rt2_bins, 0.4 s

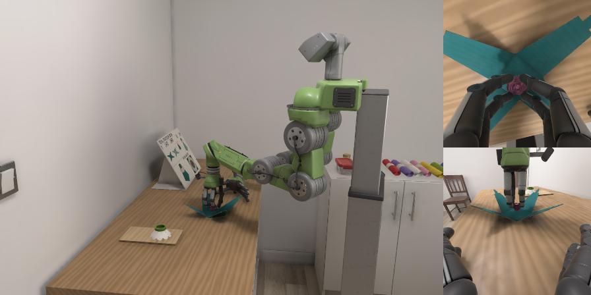R 511 -139 33, -2 98 -21, 100 2 0, 126, tips 18 -101 127, 18 102 129, -18 98 133, -18 -102 129. L 508 18 42, -1 0 -100, -10 -99 0, 8, tips 19 10 145, 18 -14 146, -18 -14 146, -18 15 147. Base. Camera -142 1403 657, 39 -89 -22, -91 -40 0

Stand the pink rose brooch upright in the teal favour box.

0 128 128 128 128 128 128 0 128 128 128 128 128 128 128 128 128 128 128 128 128 129 121 128 128 128 255 128 128 128 128 128 128 128 128 128 128 128 128 128 128 128
